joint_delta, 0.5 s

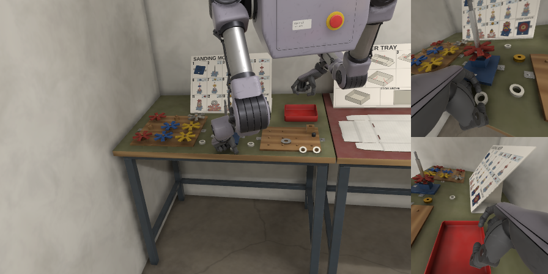R joints 18 2 82 42 -92 -39, 482 -152 866, -34 22 -92, 62 78 -4, 21, tips 15 22 108, 23 71 109, 5 43 74, -11 40 66, -27 37 59. L joints -47 -4 113 7 -25 24, 198 222 777, 13 -38 -91, -91 -42 4, 11, tips 16 -26 107, 22 -62 109, 5 -43 72, -11 -40 64, -27 -38 58. Torso joints 553. Base. Camera -994 308 1494, 88 2 -47, -4 -99 -10

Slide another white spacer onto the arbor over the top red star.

R500499500500500500501t499499500i500500500m500500500r500500499l500500500 L480517562523461484489t500489497i499511495m500500494r500500494l500500496 B500500500
